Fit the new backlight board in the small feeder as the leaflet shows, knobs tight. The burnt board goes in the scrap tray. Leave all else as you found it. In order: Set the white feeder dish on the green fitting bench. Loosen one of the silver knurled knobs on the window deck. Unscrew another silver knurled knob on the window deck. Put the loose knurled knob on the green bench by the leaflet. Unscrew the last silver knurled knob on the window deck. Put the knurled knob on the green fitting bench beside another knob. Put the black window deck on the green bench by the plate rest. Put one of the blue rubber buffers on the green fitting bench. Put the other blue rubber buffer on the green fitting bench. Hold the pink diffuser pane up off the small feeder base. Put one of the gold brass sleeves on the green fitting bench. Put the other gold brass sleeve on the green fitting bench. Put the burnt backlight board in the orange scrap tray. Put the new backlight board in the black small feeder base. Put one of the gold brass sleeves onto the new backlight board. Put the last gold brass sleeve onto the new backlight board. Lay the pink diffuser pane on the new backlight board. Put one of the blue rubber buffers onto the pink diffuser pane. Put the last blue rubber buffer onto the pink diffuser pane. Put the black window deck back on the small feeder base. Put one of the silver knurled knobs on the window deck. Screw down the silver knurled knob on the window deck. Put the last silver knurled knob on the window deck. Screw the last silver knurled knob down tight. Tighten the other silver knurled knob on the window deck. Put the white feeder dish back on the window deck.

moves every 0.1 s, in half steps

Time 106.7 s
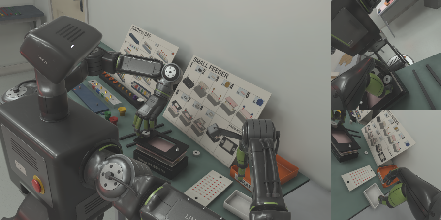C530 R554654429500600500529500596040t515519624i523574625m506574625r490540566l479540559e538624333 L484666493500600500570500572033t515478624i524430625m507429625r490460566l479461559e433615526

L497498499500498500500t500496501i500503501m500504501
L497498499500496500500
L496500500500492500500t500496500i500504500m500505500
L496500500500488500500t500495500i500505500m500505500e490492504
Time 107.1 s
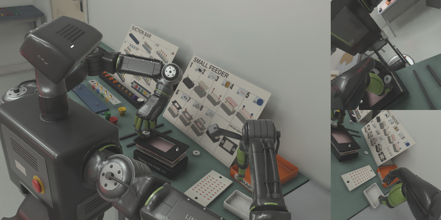C530 R554654429500600500529500596040t515519624i523574625m506574625r490540566l479540559e537625333 L484666493500600500568500574026t515474625i524433626m507433626r490460566l479461559e433615527

L497498499500470500500t500492498i499505499m500505498r500500499
L497498499502448499500t501482494i498509497m499509496r500500497l500500498
L497498499501428497500t502478493i498509497m499511495
L497498499499414498500t502481494m499510496r500500497l501500497e430496527
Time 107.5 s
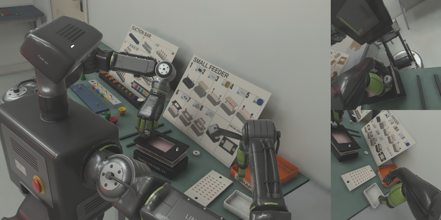C530 R554654429500600500529500596040t515519624i523574625m506574625r490540566l479540559e537624333 L484666493500600501538499593020t515471624i523437625m506435625r490460564l479461558e425615530

L497498499499408498500t502480493r500500497
L497498499499406498500t503477492i499510497m500512495l501499498e418486520
L497498499499406498500t503475491i499512496m500513495r500500497l500500498
L497498499499408498500t502482494i499509497m500510496l500500498e424470507
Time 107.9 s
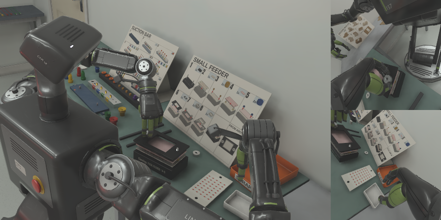C530 R554654429500600500529500596040t515519624i523574625m506574625r490540566l479540559e537625333 L484666493499600500470500595019t515470624i524437625m506435625r490460561l479460555e408612535

L497498499501408497500t502480493i498510497m500511496r500499497l500500498
L497498499501408497500t502479493r500499497l500499498
L498498501499418498500t502477492m500512495l500499498e464438484
L498498501500430500500t502478492m499512495r500499498
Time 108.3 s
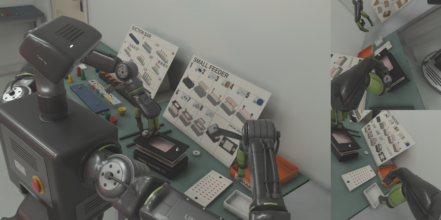C530 R554654429500600500529500596040t515519624i523574625m506574625r490540566l479540559e537624333 L484666493500600500418500557020t515470624i524436625m507435625r490459557l478460552e396602533

L498498501500434500500t501483494i499508497m499510496l500499499e498424471
L498500501500438500500t502482494i499509497r500499499e503440475
L498500501500440500500t501488496i499506498m500507497r500498499l500499499e507476489
L498498501500440500500t501487496m500508497e510510505
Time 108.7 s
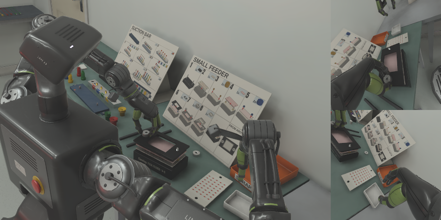C530 R554654428500600500529500596040t515519624i523574625m506574625r490540566l479540559e537625333 L484666493499600500401499515020t515470624i524436625m506434625r490458556l478458551e396591529

L499498503500430500500t501485495i498507498m500509496e522528512
L499498503501418497500t502479493i498511497m500512495
L499498503501410497500t502472489i498515495m499515493
L499498503500406500500m499515494
